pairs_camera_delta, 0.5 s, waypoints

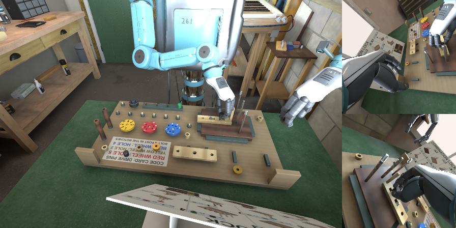R 190 -3 640, 4 81 58, 37 53 -76, 8, tips 16 35 124, 24 57 125, 6 60 125. L 331 8 458, 3 75 67, 89 -32 32, 42, tips 15 -18 125, 24 -75 126, 6 -75 125. Base. Camera 1306, -3 -75 -66

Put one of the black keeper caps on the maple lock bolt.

R: position x=+1 y=+6 z=+6 rotation rx=-0.6 ry=+0.1 rz=-0.1 grip=-8 thumb thumb_x=+1 thumb_y=+14 thumb_z=-5 index index_x=-2 index_y=-8 index_z=-3 middle middle_x=+0 middle_y=-7 middle_z=-3 | L: position x=+0 y=+0 z=+0 grip=+1 thumb thumb_x=+0 thumb_y=+0 thumb_z=+0 index index_x=+0 index_y=+0 index_z=+0 middle middle_x=+0 middle_y=+0 middle_z=+0 | base forward=+0 left=-1 turn_left=+0.0
